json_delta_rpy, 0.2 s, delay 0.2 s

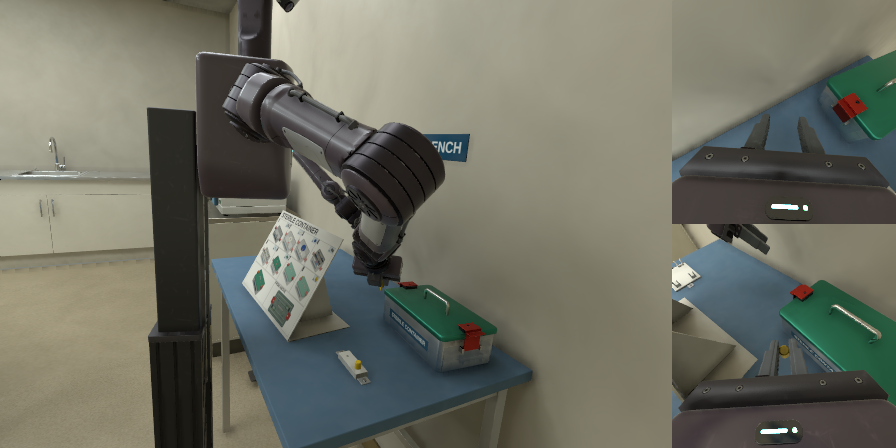R 381 -25 172, 37 67 -65, 87 -49 1, 14. L 498 266 159, 69 -28 -67, -37 -93 0, 40. Base. Camera 84 -856 506, 19 96 -22, 98 -18 6

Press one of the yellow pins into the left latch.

{"right": {"position": {"x": 32.6, "y": 28.1, "z": 16.4}, "rotation": {"roll": 0.2, "pitch": 0.0, "yaw": -3.9}, "grip": 0.00}}
